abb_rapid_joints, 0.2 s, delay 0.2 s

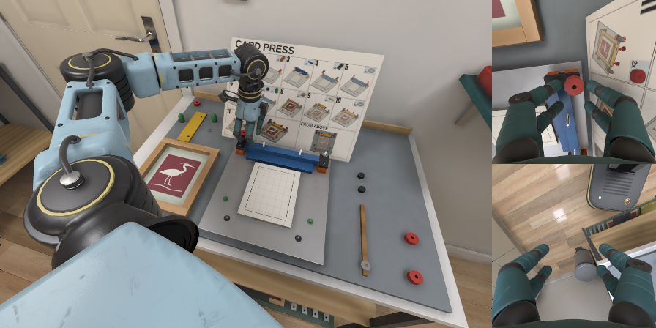R joints 141 91 -131 133 97 -98 -54, 336 -324 153, 0 0 -100, -13 99 0, 70, tips 19 -43 131, 19 43 131, -19 43 131, -19 -43 131. L joints 90 77 -95 98 -91 85 44, 455 415 77, 0 0 -100, 92 38 0, 33, tips 18 24 131, 19 -24 131, -19 -24 131, -19 24 131. Torso joints 639. Base. Head 47 50. Camera 105 56 535, 44 47 -77, 73 -68 0
T_ROB_R: MoveAbsJ [141.1,90.7,-130.9,133.3,96.8,-97.7,-54.1], vmax, fine, tool0;
T_ROB_R: g_MoveTo 70.1;
T_ROB_R: Set_thumb [18.6,-43.0,131.3];
T_ROB_R: Set_index [18.6,43.3,131.0];
T_ROB_R: Set_middle [-18.6,43.3,131.0];
T_ROB_R: Set_ring [-18.6,-43.3,131.0];
T_ROB_L: MoveAbsJ [89.6,76.8,-94.6,97.7,-90.9,85.1,43.5], vmax, fine, tool0;
T_ROB_L: g_MoveTo 32.5;
T_ROB_L: Set_thumb [18.4,24.2,130.9];
T_ROB_L: Set_index [18.6,-24.5,131.0];
T_ROB_L: Set_middle [-18.6,-23.7,130.8];
T_ROB_L: Set_ring [-18.6,23.9,130.9];
Set_torso [638.9];
Set_base [0.0,0.0,0.0];
Set_head [46.9,49.9];

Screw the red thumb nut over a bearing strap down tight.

T_ROB_R: g_MoveTo 69.9;
T_ROB_R: Set_thumb [18.6,-43.2,131.3];
T_ROB_R: Set_index [18.6,42.9,130.7];
T_ROB_R: Set_middle [-18.6,42.9,130.7];
T_ROB_R: Set_ring [-18.6,-42.8,130.7];
T_ROB_L: MoveAbsJ [87.6,75.4,-92.2,92.9,-91.2,85.5,102.9], vmax, fine, tool0;
T_ROB_L: Set_thumb [18.4,24.7,130.9];
T_ROB_L: Set_index [18.6,-24.2,130.9];
T_ROB_L: Set_middle [-18.6,-24.0,130.9];
T_ROB_L: Set_ring [-18.6,24.0,130.7];
